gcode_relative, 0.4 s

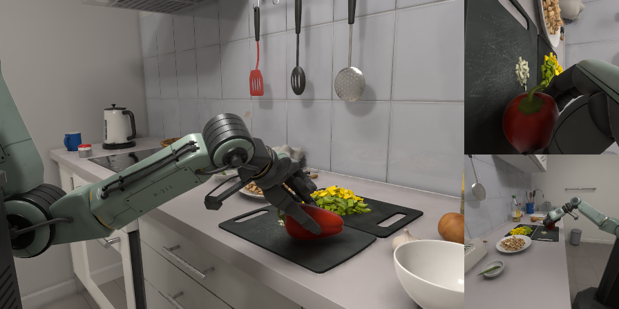R 68 -597 965, -18 -65 -74, 95 -32 5, 54, tips 20 19 149, 31 93 150, 9 92 149, -14 51 67. Camera -528 -320 1228, 96 -20 -20, -21 -98 -4

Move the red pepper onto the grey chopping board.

G91 G1 X-0.6 Y1.7 Z-9.0 A0.0 B0.0 C0.0 S39.3
M100 (thumb) 1.4 0.2 -0.1
